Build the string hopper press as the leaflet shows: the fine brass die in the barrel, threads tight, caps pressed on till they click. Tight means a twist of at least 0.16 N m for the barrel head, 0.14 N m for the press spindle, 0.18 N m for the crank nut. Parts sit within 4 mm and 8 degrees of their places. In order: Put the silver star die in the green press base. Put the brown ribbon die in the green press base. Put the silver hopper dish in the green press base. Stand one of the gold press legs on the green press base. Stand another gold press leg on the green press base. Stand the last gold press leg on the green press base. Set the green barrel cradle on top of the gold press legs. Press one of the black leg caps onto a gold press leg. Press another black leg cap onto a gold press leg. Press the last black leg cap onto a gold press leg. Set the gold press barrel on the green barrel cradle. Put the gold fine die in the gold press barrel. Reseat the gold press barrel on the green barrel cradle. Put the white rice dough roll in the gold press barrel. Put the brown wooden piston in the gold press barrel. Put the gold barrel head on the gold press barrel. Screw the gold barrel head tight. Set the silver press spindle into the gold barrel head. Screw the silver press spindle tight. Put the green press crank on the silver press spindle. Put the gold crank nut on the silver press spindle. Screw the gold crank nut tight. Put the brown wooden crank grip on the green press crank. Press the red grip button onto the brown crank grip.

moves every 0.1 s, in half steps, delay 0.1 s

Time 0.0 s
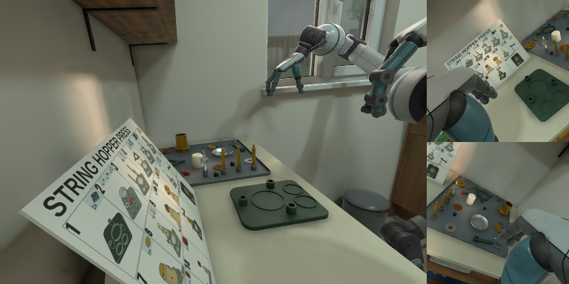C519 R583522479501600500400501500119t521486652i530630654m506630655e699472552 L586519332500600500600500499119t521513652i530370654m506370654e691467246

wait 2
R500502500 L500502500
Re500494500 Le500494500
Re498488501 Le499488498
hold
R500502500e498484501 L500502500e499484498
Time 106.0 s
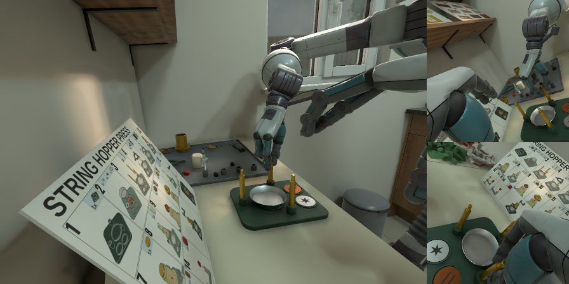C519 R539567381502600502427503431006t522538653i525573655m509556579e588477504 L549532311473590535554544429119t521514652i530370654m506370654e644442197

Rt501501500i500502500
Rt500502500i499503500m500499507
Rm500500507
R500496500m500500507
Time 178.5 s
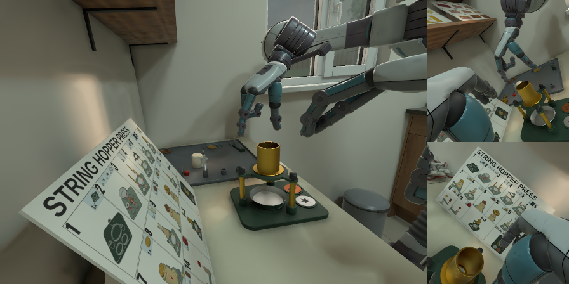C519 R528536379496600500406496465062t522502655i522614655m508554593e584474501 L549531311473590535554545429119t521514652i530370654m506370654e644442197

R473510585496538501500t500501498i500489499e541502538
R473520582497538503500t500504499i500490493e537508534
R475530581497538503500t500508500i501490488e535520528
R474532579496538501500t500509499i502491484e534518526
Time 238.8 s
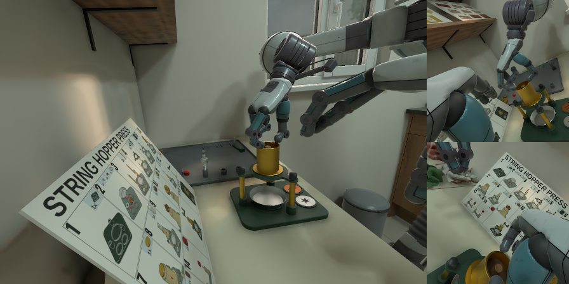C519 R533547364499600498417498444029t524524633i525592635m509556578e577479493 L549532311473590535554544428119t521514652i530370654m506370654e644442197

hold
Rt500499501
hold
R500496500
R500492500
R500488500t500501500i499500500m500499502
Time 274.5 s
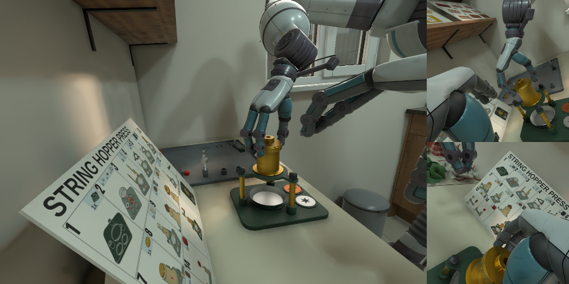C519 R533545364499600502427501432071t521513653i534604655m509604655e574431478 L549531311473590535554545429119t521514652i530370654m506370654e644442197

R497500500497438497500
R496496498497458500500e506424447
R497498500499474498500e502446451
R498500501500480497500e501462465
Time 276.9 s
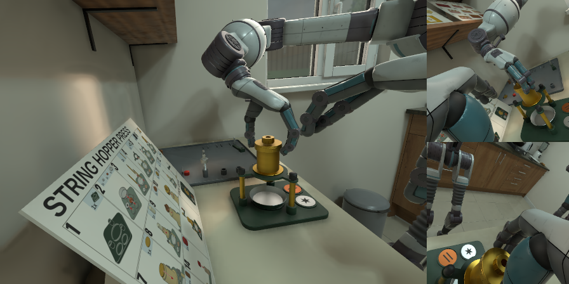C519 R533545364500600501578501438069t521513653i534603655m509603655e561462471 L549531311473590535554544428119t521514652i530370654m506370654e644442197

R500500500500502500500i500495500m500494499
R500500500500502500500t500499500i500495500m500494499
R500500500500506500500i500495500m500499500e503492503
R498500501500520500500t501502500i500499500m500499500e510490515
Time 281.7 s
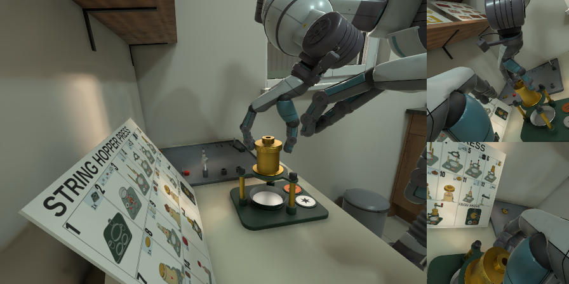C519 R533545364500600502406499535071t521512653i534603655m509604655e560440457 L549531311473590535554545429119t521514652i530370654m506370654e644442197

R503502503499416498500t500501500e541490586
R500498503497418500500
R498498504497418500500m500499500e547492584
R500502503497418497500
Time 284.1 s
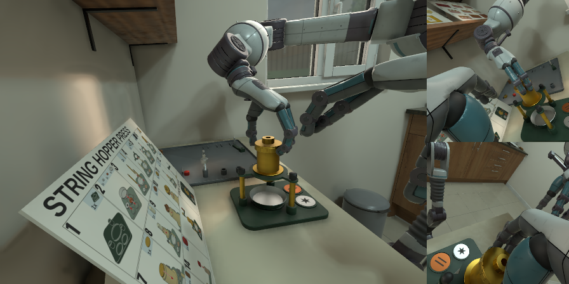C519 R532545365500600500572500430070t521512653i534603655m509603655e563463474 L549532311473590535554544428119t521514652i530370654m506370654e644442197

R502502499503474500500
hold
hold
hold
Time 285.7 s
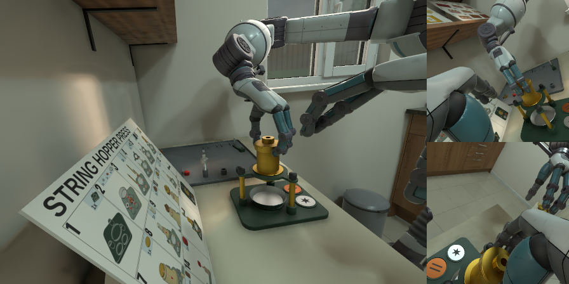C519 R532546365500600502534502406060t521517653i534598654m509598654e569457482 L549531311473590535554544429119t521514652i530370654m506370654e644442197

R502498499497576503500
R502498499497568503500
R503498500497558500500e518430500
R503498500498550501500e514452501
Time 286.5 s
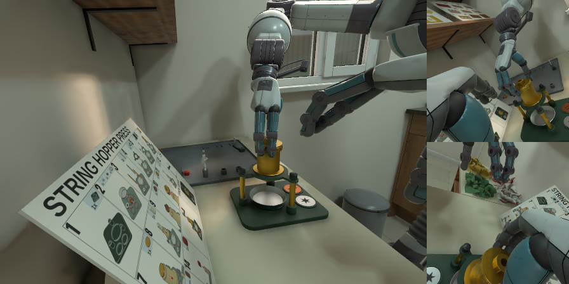C519 R533546365501600501455501411060t521517653i534598654m509598655e575442486 L549531311473590535554544428119t521514652i530370654m506370654e644442197

R502500499501554502500e500558521
R502500499500566503500
R500500503498576501500
R500500500500582503500
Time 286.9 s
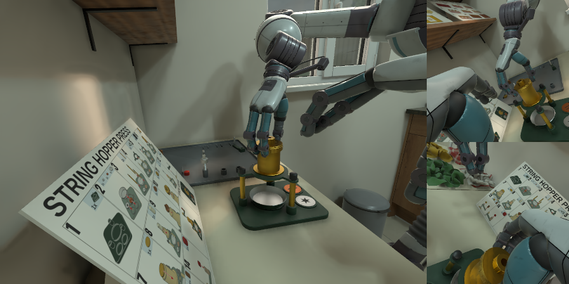C519 R533546365501600501421501439060t521517653i534598654m509598655e574453488 L549531311473590535554544428119t521514652i530370654m506370654e644442197

R500500497500584503500e461522452
R502500496501584502500
R500500497501584502500e450508422
R500500497503584503500
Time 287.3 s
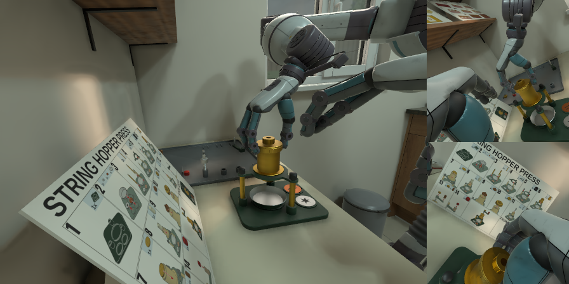C519 R533546364501600499400501495060t521517653i534598654m509598655e566457478 L549531311473590535554544428119t521514652i530370654m506370654e644442197

R500500497504584502500e450502406
R500500497503586500500e453496401
R500500497503586500500
R500500497503584500500e466500413
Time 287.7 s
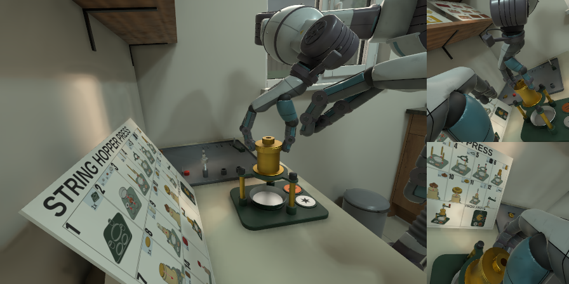C519 R533546364500600499416501553060t521517653i534598654m509598655e557459460 L549532311473590535554544428119t521514652i530370654m506370654e644442197

R500500497504582499500e472460405
R499500498504578499500e481436408
R499500498503564500500e489444427
R499500498503548500500e495458449
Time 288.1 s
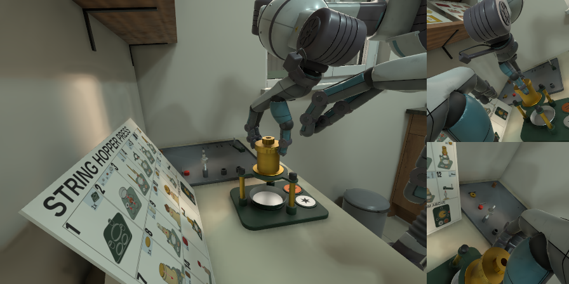C519 R533546364499600500455500589060t521517653i534598654m509598655e553450444 L549532311473590535554544428119t521514652i530370654m506370654e644442197

R498500501502528499500
R498500501e499488487
hold
hold
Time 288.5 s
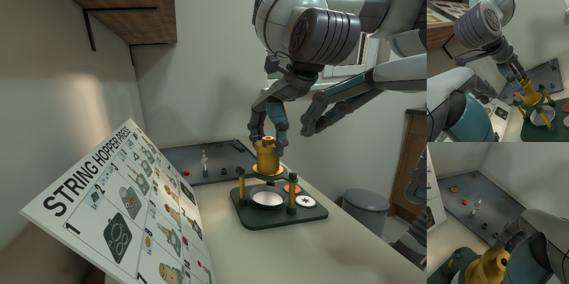C519 R532546364500600500466500594060t521517653i534598654m509598655e553446441 L549531311473590535554544428119t521514652i530370654m506370654e644442197

R500500497502498499500t502512500i500494500m500493499
R499500498500492500500t501504500i500498500m500497500
R500500500500476500500t500499500i500501500m500501500
R500500500501460502500
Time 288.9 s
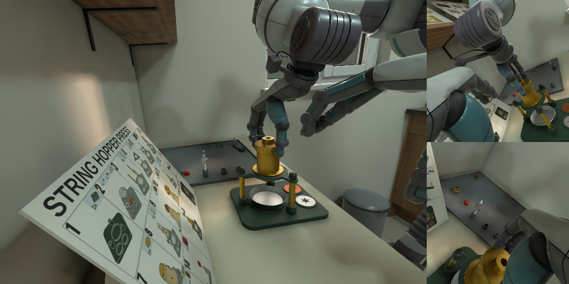C519 R533546364500600500459500591062t521516653i534599655m509598655e553446441 L549531311473590535554544429119t521514652i530370654m506370654e644442197

R502500499501440502500t500499500i500501500m500501500e512478529
R502500499500424500500i500501500m500501500
R503498500500418500500t500497500i500502500m500502500e524470561
R503500503500416500500t500497500i500503500m500503500
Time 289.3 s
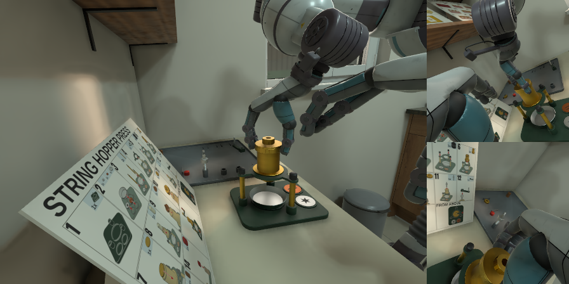C519 R533546364500600501420499561066t521515653i534601655m509601655e557441449 L549532310473590535554544429119t521514652i530370654m506370654e644442197

R501500502500416500500e532478576
R501500502499416498500m500502500
R501498502497416500500e542492591
R500498503497416500500
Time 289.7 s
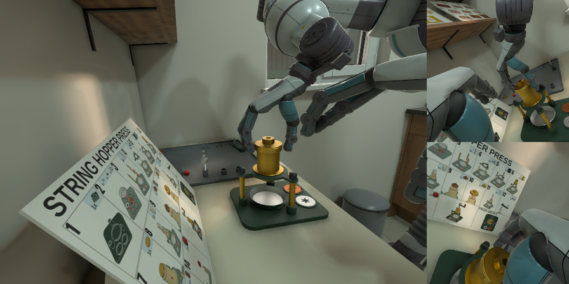C519 R533546364500600502400500504070t521512653i534603655m509603655e564438465 L549531311473590535554545429119t521514652i530370654m506370654e644442197

R500498503497418500500e546494582
R500500503496418498500e545488570
R500500503497416497500t501500500
R498500501499416498500e532460528
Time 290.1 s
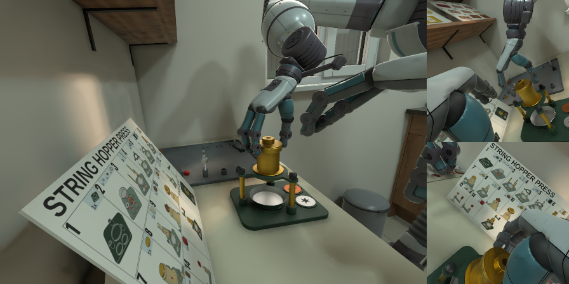C519 R533546364500600502416501446070t521512653i534603655m509603655e572435478 L549531311473590535554544429119t521514652i530370654m506370654e644442197

R498500501499422498500
R499498498497432497500e513408451
R497496497497450497500
R494496500497470500500e504432441
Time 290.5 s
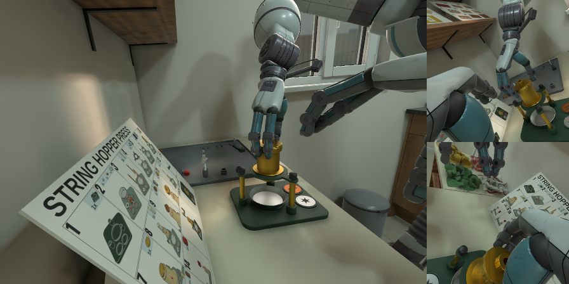C519 R533546364500600502451501413070t522512653i534603655m509603655e575418470 L549531311473590535554544428119t521514652i530370654m506370654e644442197

R496498501499480498500e500474473
R498502501499480498500e497510505
R496498501500476500500
R500504503500472500500
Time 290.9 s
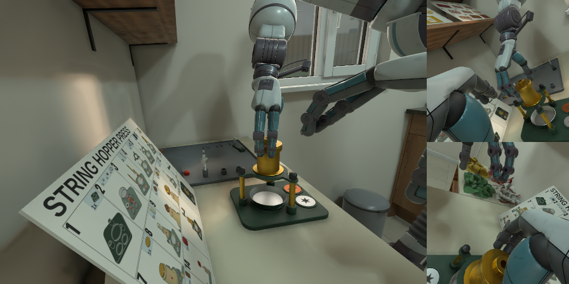C519 R533546364499600501466501406070t522512653i534603655m509603655e574420470 L549532310473590535554544429119t521514652i530370654m506370654e644442197

R498500504500464500500
R498500501500454500500e494640572
R498500501500444497500
R500502503500436497500
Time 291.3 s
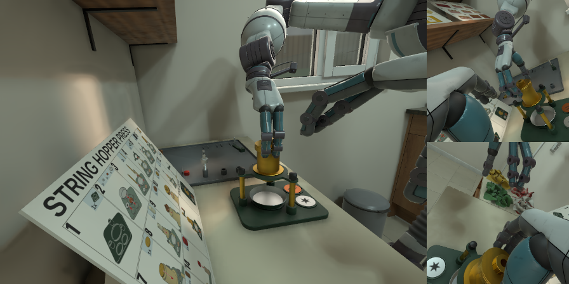C519 R533546365500600501497501400070t522512653i534603655m509603655e573446485 L549531311473590535554544428119t521514652i530370654m506370654e644442197

R498500501500428500500e476582491
R499502498502422499500e466558464
R499502496502418499500
R499502496502420499500e457530436
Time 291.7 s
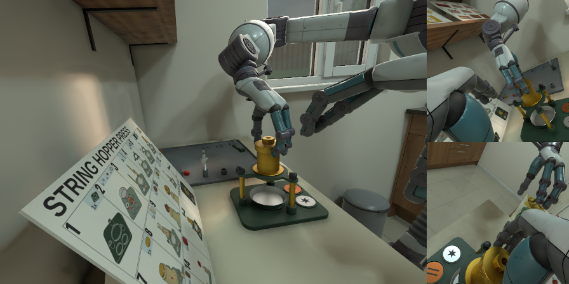C519 R533545365499600500550500413070t522512653i534603655m509604655e567460480 L549531311473590535554544428119t521514652i530370654m506370654e644442197

R500504497502432499500
R500500497504446499500
R502502499504466499500
hold
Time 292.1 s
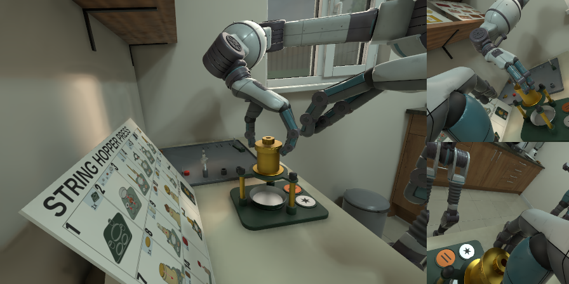C519 R533546364500600500579500439070t522512653i534603655m509604655e562464471 L549532310473590535554544428119t521514652i530370654m506370654e644442197

hold
hold
Rt500503500i500498500m500497499
R499502498500502500500t500506500i500495500m500495499
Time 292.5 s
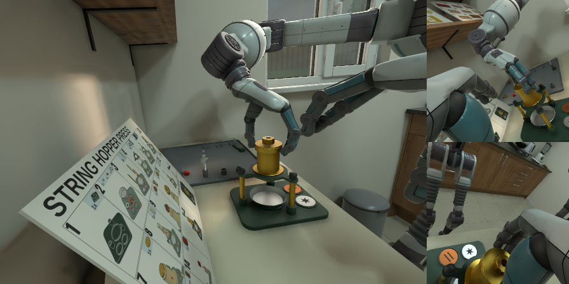C519 R533546365500600501580500440070t522513653i534603655m509603655e561464470 L549531311473590535554544428119t521514652i530370654m506370654e644442197

R499500498500504500500m500495500
Rt500505500i500495500m500495500e501492502
R501500502501502502500t500499500i500500499m500495500
R500500500500502500500t500504500i500498500m500499500
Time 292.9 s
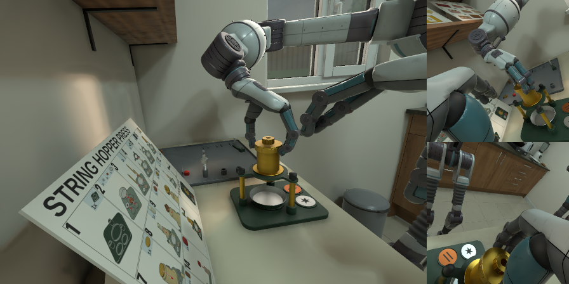C519 R533546364500600501579501439063t522515653i534599655m509598655e561463470 L549531311473590535554544428119t521514652i530370654m506370654e644442197

R500500500500504500500t501511499i499495500m500496499
R498500501500504500500t501519498i499492499m500494498
Rt501518498i499492499m500492498
R500500500500502500500t501519498i499490499m500491498
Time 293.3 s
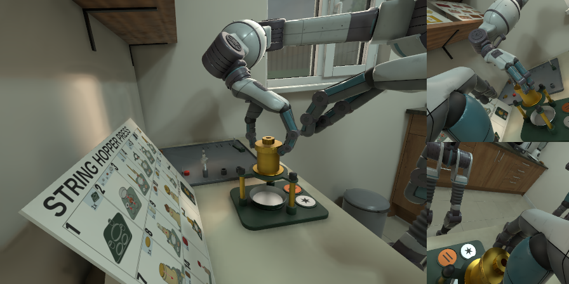C519 R533546365500600501578500437060t521517653i534598654m509598654e562463471 L549531311473590535554544428119t521514652i530370654m506370654e644442197

R500500500500504500500t502518498
R500500500500506500500
R500500500500516500500
R498500501500532500500e515490527
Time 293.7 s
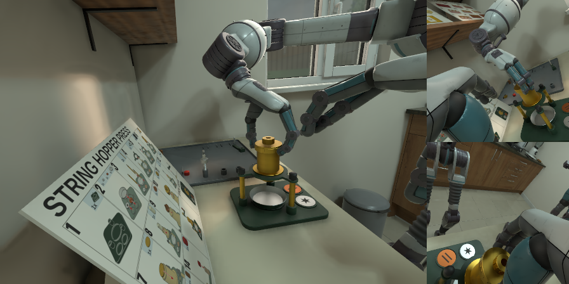C519 R533546364500600501574501432060t521517653i533598654m509598654e562463472 L549531311473590535554544429119t521514652i530370654m506370654e644442197

R498500501498556501500
R500500503498576501500e539472559
R501500504498584501500
R501500502497584503500e540444545
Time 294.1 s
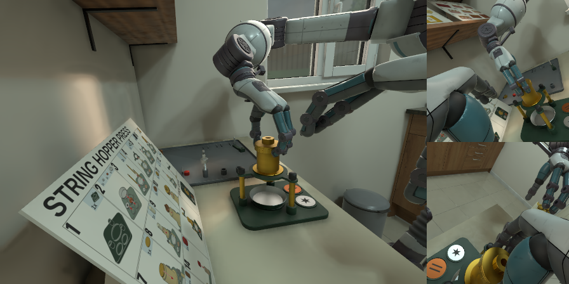C519 R533546365500600502534502406060t522517653i534598655m509598654e569457482 L549531311473590535554545429119t521514652i530370654m506370654e644442197

R502500499497578503500
R500498500498570501500
R502498499498558501500e517430498
R502498499498548501500e513452499
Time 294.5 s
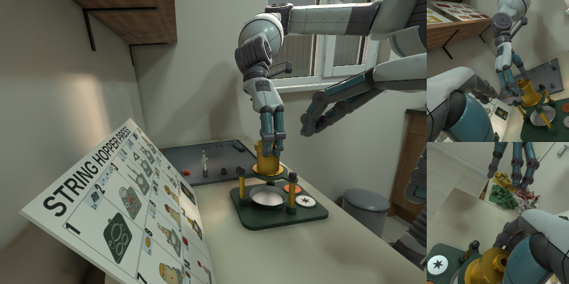C519 R533546364501600501483501401060t522517653i534598655m509598654e574443484 L549531311473590535554544429119t521514652i530370654m506370654e644442197

R502500499498544501500e508482503
R500500500498542501500e508512515
R501500502500540503500
R500500500500540503500
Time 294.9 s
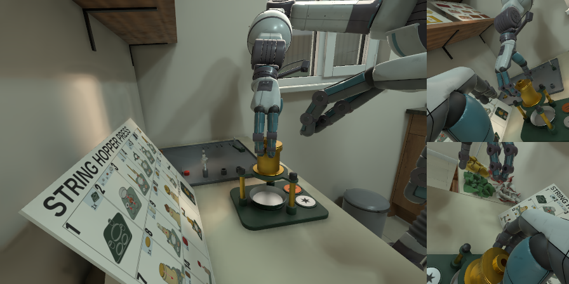C519 R533546365501600501454501411060t521517653i534598655m509598654e575442486 L549531311473590535554544428119t521514652i530370654m506370654e644442197

R502500499500540503500
R502500499500536500500
R500500500500534500500
R500500500500534503500
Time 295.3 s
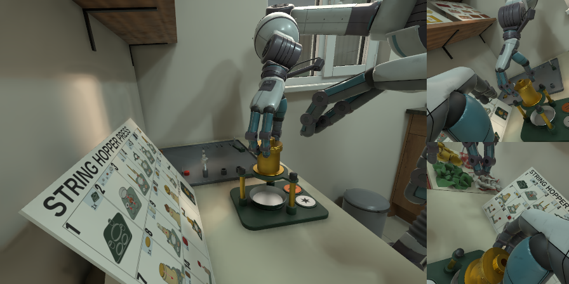C519 R533546364501600501432501426060t521517653i533598655m509598654e575447488 L549531311473590535554544429119t521514652i530370654m506370654e644442197

R500500500500534503500
R500500500500534503500
R499500498501534502500e487510488
R499500498501534502500
